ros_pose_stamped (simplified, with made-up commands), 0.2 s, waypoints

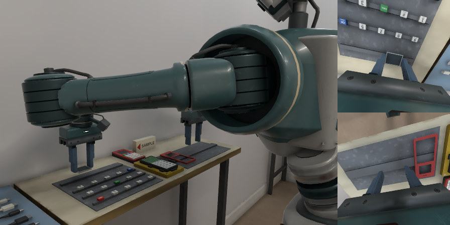R 424 -194 59, 0 0 -100, 0 100 0, 55. L 519 232 48, 0 0 -100, 0 100 0, 41. Base. Camera -149 642 341, 63 -76 -17, -76 -65 2
right_pose: {position: {x: 0.4242, y: -0.1944, z: 0.0589}, orientation: {x: -0.002, y: 1.000, z: 0.001, w: 0.001}}
right_gripper: {position: 0.0552}
left_pose: {position: {x: 0.5193, y: 0.2317, z: 0.0479}, orientation: {x: 0.000, y: 1.000, z: 0.000, w: 0.000}}
left_gripper: {position: 0.0412}
base: {forward: 0.0000, left: 0.0000, turn_left: 0.000}

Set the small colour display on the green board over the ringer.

right_pose: {position: {x: 0.4245, y: -0.1945, z: 0.0588}, orientation: {x: -0.002, y: 1.000, z: 0.001, w: 0.001}}
left_pose: {position: {x: 0.5058, y: 0.1835, z: 0.0499}, orientation: {x: 0.000, y: 1.000, z: 0.000, w: -0.001}}
left_gripper: {position: 0.0374}
base: {forward: -0.0002, left: -0.0001, turn_left: 0.000}
